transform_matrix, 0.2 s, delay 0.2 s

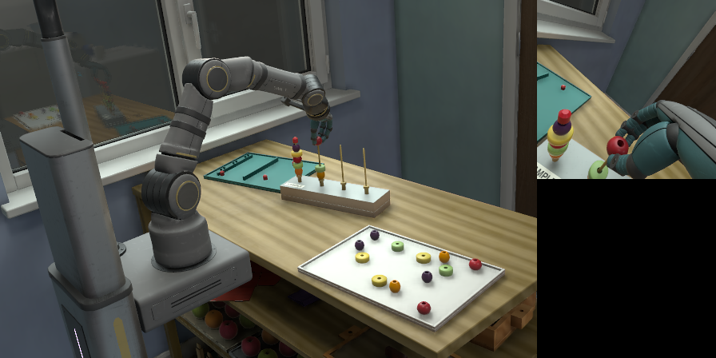R 593 121 191, -7 30 -95, 98 22 0, 19, tips 13 23 104, 20 55 105, 5 54 105. Base. Camera -477 -1148 746, 53 76 -37, 79 -61 -12
matrix: -0.209 0.976 -0.067 0.593 0.928 0.219 0.300 0.121 0.308 0.000 -0.952 0.191; gripper: 0.019; thumb: 0.013 0.023 0.104; index: 0.020 0.055 0.105; middle: 0.005 0.054 0.105
base: 0.000 0.000 0.000

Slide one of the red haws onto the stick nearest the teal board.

matrix: -0.208 0.976 -0.069 0.593 0.929 0.220 0.299 0.121 0.307 -0.002 -0.952 0.131; gripper: 0.004; thumb: 0.015 0.036 0.100; index: 0.019 0.048 0.103; middle: 0.005 0.049 0.102
